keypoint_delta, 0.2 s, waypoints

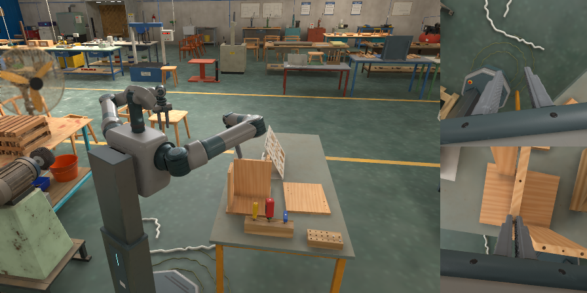R 116 901 1713, 26 97 -3, -15 0 -99, 6. L -403 804 1975, 0 100 0, 81 0 59, 42. Base. Camera 1220, -1 44 90, 100 1 0

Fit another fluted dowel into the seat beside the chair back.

R502503501503499515498499485 L502501502500500499500500499 B500500500
